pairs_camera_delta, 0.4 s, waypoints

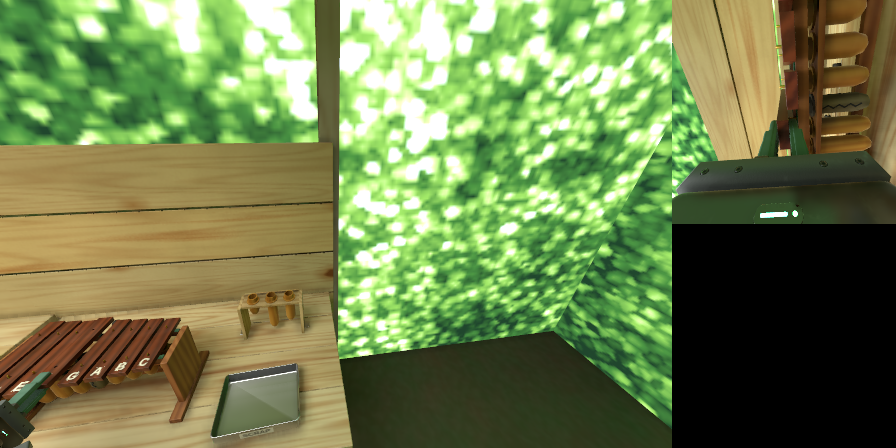R -721 388 553, -14 -40 90, 0 91 41, 14. Base. Camera 808, 0 -91 -41

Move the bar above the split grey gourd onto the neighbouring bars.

position x=+0 y=-20 z=-9 rotation rx=+0.2 ry=+0.0 rz=+0.1 grip=-14 | base forward=+0 left=+0 turn_left=+0.0
